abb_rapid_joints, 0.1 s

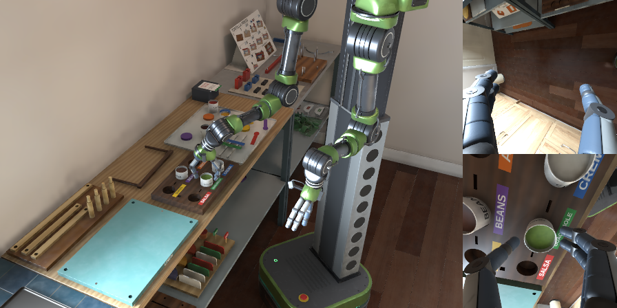R joints -15 1 87 -30 -61 -128, 514 -150 69, -1 0 -100, -88 47 1, 64, tips 0 -41 145, 12 39 146, -12 40 147. L joints 26 -17 120 5 -109 6, 386 358 166, 50 24 -83, -69 -46 -55, 126, tips 0 75 145, 12 -74 147, -12 -74 147. Torso joints 816. Base. Camera 1135 1395 1305, -36 -75 -56, -90 43 0
T_ROB_R: MoveAbsJ [-15.5,1.1,86.8,-30.1,-60.7,-128.1], vmax, fine, tool0;
T_ROB_R: g_MoveTo 63.6;
T_ROB_R: Set_thumb [0.0,-41.1,145.0];
T_ROB_R: Set_index [11.5,39.5,146.4];
T_ROB_R: Set_middle [-11.5,39.8,146.5];
T_ROB_L: MoveAbsJ [25.9,-17.2,120.5,4.8,-109.1,6.3], vmax, fine, tool0;
T_ROB_L: g_MoveTo 126.1;
T_ROB_L: Set_thumb [0.0,75.2,145.4];
T_ROB_L: Set_index [11.5,-74.1,146.5];
T_ROB_L: Set_middle [-11.5,-74.1,146.5];
Set_torso [816.1];
Set_base [0.0,0.0,0.0];

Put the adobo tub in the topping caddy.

T_ROB_R: MoveAbsJ [-15.2,0.7,90.1,-29.2,-63.1,-130.0], vmax, fine, tool0;
T_ROB_R: g_MoveTo 65.7;
T_ROB_R: Set_thumb [0.0,-42.0,145.0];
T_ROB_R: Set_index [11.5,40.5,146.4];
T_ROB_R: Set_middle [-11.5,41.0,146.5];
Set_base [0.0,-0.1,0.0];
